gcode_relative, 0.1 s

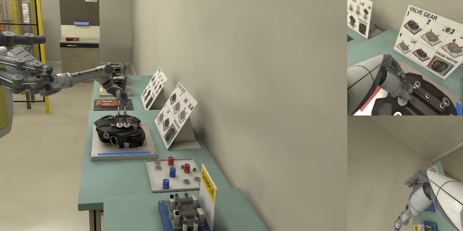R 529 -140 673, 67 74 -5, 66 -63 -40, 104, tips 9 -10 133, 25 112 135, 7 113 135, -11 113 131. L 69 912 174, 56 -36 -75, -13 -93 35, 7, tips 17 -34 121, 18 -68 123, 7 -47 77, -11 -44 69. Base. Camera 989 -608 790, -36 87 -35, 92 40 5

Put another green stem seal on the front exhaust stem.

T2 G91 G1 X-1.3 Y1.5 Z4.0 A0.0 B0.0 C0.0 S12.4
T2 M100 (thumb) -0.3 2.7 0.3
T2 M100 (index) -0.4 -2.9 -0.1
T2 M100 (middle) 0.0 0.3 1.2
